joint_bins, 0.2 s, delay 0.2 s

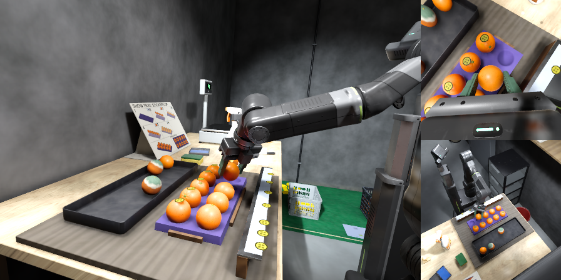R joints 84 17 90 -29 56 -115, -30 -502 91, -36 -36 -86, -70 71 0, 56. Torso joints 285. Base. Camera 628 -317 319, -91 -36 -19, -37 93 5

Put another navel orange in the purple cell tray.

128 130 134 125 121 133 122 128 128 128 128
